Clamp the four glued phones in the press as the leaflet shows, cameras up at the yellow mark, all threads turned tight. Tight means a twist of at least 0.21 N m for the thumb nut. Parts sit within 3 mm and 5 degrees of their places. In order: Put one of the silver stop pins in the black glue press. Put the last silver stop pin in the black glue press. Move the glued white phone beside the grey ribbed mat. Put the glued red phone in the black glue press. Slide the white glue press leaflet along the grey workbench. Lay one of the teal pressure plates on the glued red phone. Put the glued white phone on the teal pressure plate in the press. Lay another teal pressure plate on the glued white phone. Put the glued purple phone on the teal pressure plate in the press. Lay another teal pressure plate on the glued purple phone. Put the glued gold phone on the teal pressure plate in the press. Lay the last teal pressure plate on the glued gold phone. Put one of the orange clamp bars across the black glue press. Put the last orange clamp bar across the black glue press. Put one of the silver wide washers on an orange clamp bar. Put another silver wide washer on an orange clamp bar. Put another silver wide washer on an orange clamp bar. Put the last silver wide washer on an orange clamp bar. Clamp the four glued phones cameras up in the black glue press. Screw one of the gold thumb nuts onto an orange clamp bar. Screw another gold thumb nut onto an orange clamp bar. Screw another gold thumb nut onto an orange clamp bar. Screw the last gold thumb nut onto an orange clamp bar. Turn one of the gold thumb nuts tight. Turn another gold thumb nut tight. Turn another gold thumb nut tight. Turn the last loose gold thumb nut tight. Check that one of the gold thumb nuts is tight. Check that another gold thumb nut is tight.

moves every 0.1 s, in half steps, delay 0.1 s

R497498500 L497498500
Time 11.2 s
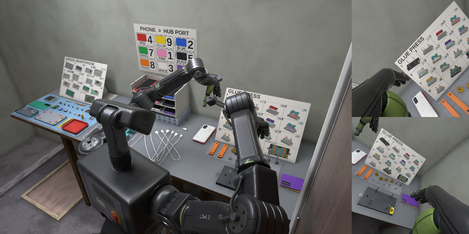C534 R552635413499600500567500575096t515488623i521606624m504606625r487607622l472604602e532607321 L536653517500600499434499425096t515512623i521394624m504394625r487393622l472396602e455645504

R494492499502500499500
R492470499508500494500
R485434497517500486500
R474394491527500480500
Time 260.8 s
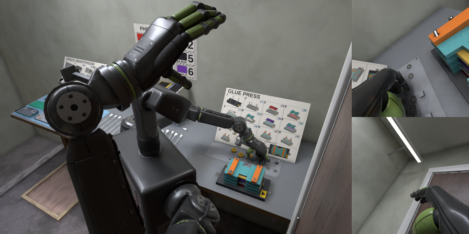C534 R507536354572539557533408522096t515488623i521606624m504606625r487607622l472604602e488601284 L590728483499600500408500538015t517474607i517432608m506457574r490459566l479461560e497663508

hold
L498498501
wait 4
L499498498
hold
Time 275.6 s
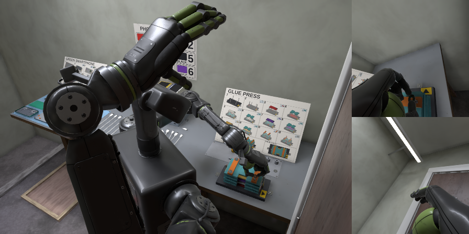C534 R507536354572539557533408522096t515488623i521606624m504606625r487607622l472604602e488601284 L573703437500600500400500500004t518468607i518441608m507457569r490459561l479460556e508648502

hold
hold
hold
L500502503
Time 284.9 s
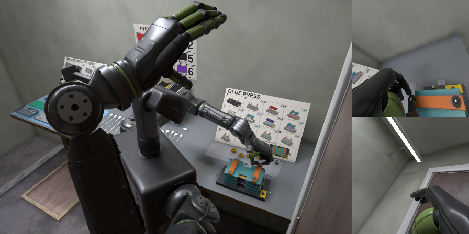C534 R507536354572540557533408522096t515488623i521606624m504606625r487607622l472604602e488601284 L584703455500600500400500500004t518468607i518440609m507457569r490459561l479460555e502650507

hold
L500502503
L498504504
L497504503
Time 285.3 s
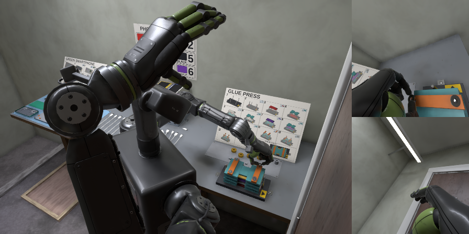C534 R507536354572539557533408522096t515488623i521606624m504606625r487607622l472604602e488601284 L584704456500600500400500500004t518468607i518440609m507457569r490459561l479460555e502650507

L498502501
L500504500
L500508500
L498510501
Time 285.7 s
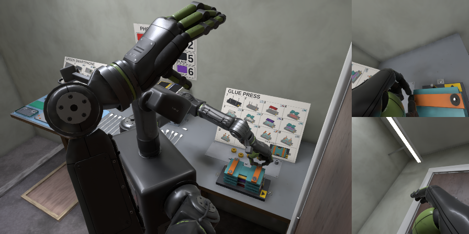C534 R507536354572539557533408522096t515488623i521606624m504606625r487607622l472604602e488601284 L584705455500600500400500500004t518468607i518440609m507457569r490459561l479460555e502651507

L498512501
L498510501
Li500504498m500499499r500499499
hold
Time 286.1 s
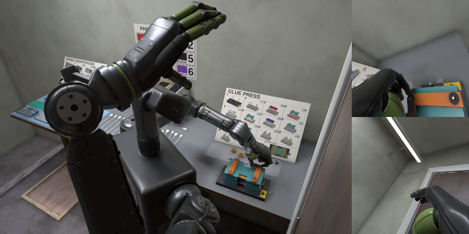C534 R507536354572539557533408522096t515488623i521606624m504606625r487607622l472604602e488601284 L583707456500600500400500500004t517468606i518441608m507457569r490459561l479460555e502652507

hold
L498500501t500499500i500502499
Lt500500499i501500500m500501501r500501500
Lt500502500i500498500
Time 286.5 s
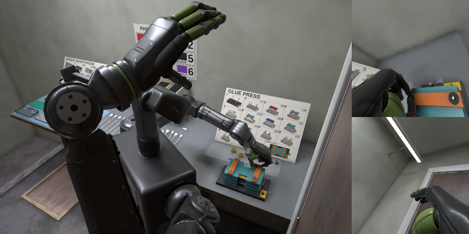C534 R507536354572539557533408522096t515488623i521606624m504606625r487607622l472604602e488601284 L583707456500600500400500500004t517468607i518441608m507456568r490459560l478460555e502652507

L498496501t500505500i500496500
L500478500t500508502i499490500m500500501r500500501l500500501
L500456500500496500500t500505501i499491500m500500503r500500502l500500502
L494438490500482500500t500502500i499495500m500500504r500500503e512464493
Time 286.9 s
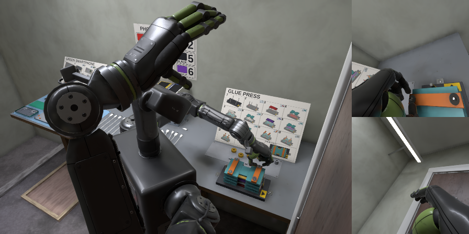C534 R507536354572539557533408522096t515488623i521606624m504606625r487607622l472604602e488601284 L583702456500600500400500499015t517475608i518433608m507457570r490459562l478460556e502650507

L485434476500466500500t500500499m500500504r500500503l500500502e524460482
L478456461500444500500e541470465
L470494449500426500500r500500502l500500501e559490443
L468502443500418500500l500500501
